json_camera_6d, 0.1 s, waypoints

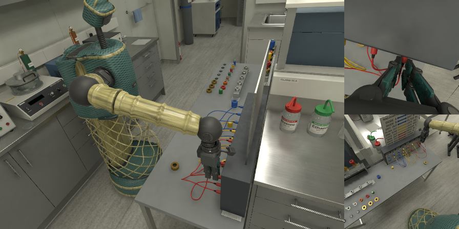R 159 233 837, 16 80 58, -42 59 -69, 12. Camera 875, -12 -79 -60
{"arm": {"position": [0.159, 0.233, 0.837], "rotation": [0.895, 0.132, -0.425, -0.415, 0.592, -0.691], "gripper": 0.012}}

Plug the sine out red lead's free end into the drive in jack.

{"arm": {"position": [0.159, 0.232, 0.836], "rotation": [0.897, 0.127, -0.424, -0.412, 0.591, -0.694], "gripper": 0.020}}
